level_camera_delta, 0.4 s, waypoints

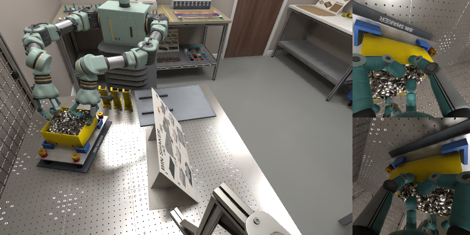R -509 617 614, 4 90 -43, 88 16 44, 11, tips 0 -2 148, 17 10 108, -16 10 108. L -344 616 595, -11 91 -41, 77 -19 -61, 11, tips 0 2 148, 17 -9 108, -16 -10 108. Base. Camera 767, 4 69 72, 100 -6 0

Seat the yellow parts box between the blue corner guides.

R517473502500498498514t500526481i500500500m500500500 L486473506500504502515t500474480i500500500m500500500 B500500500
